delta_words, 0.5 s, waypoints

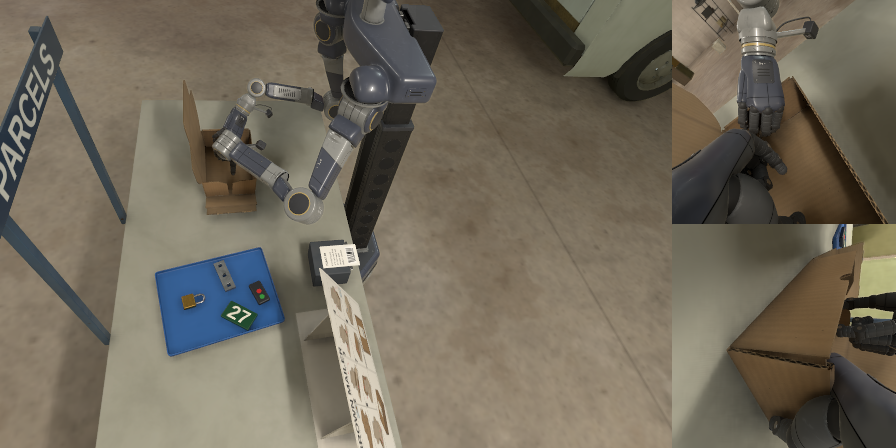R -271 1093 1132, -70 71 -2, 14 12 -98, 5, tips 16 38 124, 21 58 125, 5 58 125, -13 57 122, -27 55 110. L -208 1055 980, 0 100 1, 27 1 -96, 28, tips 14 -17 124, 15 -77 126, 6 -44 74, -10 -41 66, -22 -39 60. Base. Camera 1117, 12 80 58, 99 -15 0

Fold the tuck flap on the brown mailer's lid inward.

R left 2 up 2 near 1 tipnear 10 ccw 7 tipright 1 open 25t499485499i500512500m500511500r500513500l500513500 L right 2 down 51 near 3 cw 2 open 1t500500500i500500500m500500500r500500499l501500499
